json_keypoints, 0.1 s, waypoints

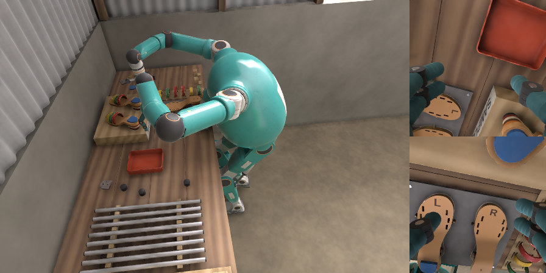R 494 -101 168, -9 -5 -99, 33 -94 1, 81, tips 0 -50 145, 12 49 147, -12 49 146. L 408 194 199, -1 0 -100, 95 32 -1, 73, tips 0 46 145, 12 -44 146, -12 -44 147. Base. Camera 162 1035 956, 2 -71 -71, -100 2 -4
{"right": {"points": [505.7, -95.2, 287.0, 477.6, -52.9, 167.0, 511.2, -148.7, 168.3], "thumb": [0.0, -49.9, 145.0], "index": [11.5, 48.7, 146.8], "middle": [-11.5, 48.7, 146.4]}, "left": {"points": [409.5, 193.8, 319.4, 452.1, 209.3, 198.9, 364.1, 179.4, 199.8], "thumb": [0.0, 45.7, 145.4], "index": [11.5, -44.4, 146.4], "middle": [-11.5, -44.5, 146.5]}, "base": [0.0, 0.0, 0.000]}

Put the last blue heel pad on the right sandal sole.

{"right": {"points": [503.9, -95.3, 287.8, 476.0, -52.6, 167.8, 509.8, -149.0, 169.1], "thumb": [0.0, -50.1, 145.0], "index": [11.5, 49.1, 146.8], "middle": [-11.5, 49.0, 146.4]}, "left": {"points": [408.2, 194.5, 320.0, 450.3, 209.5, 199.4, 362.8, 179.3, 200.6], "thumb": [0.0, 45.9, 145.8], "index": [11.5, -44.3, 146.4], "middle": [-11.5, -44.4, 146.6]}, "base": [39.1, -2.0, 0.055]}
